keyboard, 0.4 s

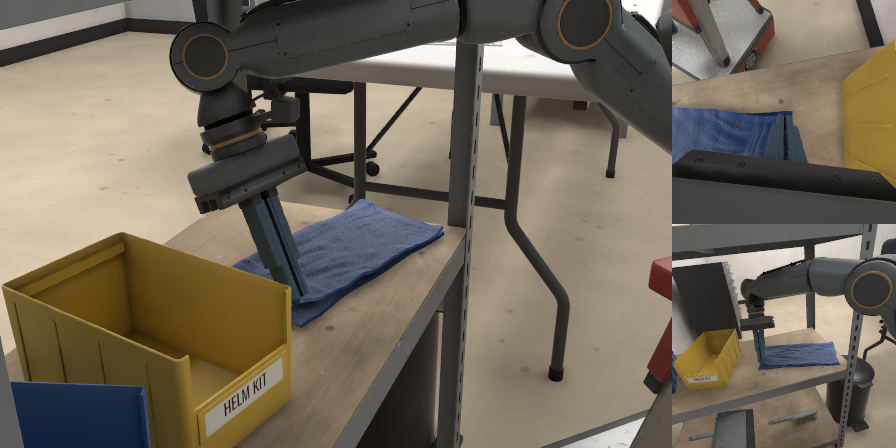R -55 433 806, 33 92 -22, -66 5 -75, 3. Camera 1039, 0 40 92, 100 1 0

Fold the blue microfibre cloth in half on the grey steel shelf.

> f10 s1 j1 z2
